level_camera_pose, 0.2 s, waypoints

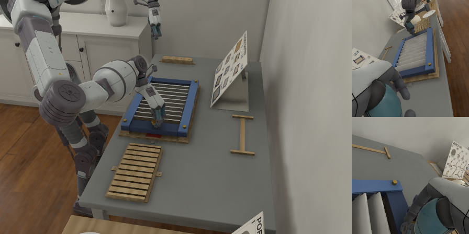R -83 859 1151, 1 100 0, 59 -1 -81, 3, tips 29 49 151, 30 65 152, 5 79 156. L -120 746 1805, 1 100 0, -31 0 95, 11, tips 24 -36 133, 26 -81 135, 9 -54 92. Base. Camera 1736, 0 59 81, 100 0 0
R479715538501600500559499419003t500500500i500500500m500500500 L470686701501600500469500595011t500500500i500500500m500500500 B500500500

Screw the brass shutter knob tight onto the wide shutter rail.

R478715537500600499559499419032t492481503i500521503m501508499 Lt500500501i500499500
